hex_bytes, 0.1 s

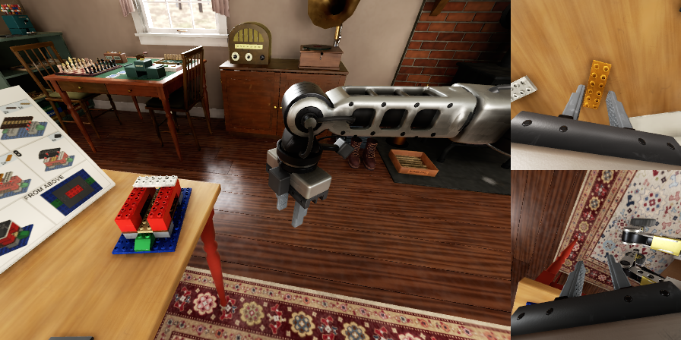R 67 320 276, 0 100 0, 51 0 -86, 38. L -543 371 -39, 0 100 0, -74 0 67, 38. Base. Camera 409, 0 62 79, 100 0 0

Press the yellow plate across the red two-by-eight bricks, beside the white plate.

800800800800800800A68800800820800800800A88800800800
